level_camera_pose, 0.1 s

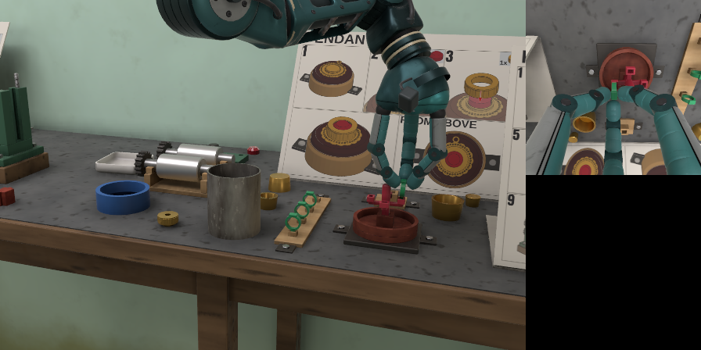R 199 226 747, 0 100 0, -68 0 74, 9, tips 0 -13 154, 13 7 153, -9 5 152. Base. Camera 317, 0 29 96, 100 -1 0
R550556437500600500432500574009t500500500i500500500m500500500 B500500500

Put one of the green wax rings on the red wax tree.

R550557437500600500432500574011t500498500i502501500m499501500
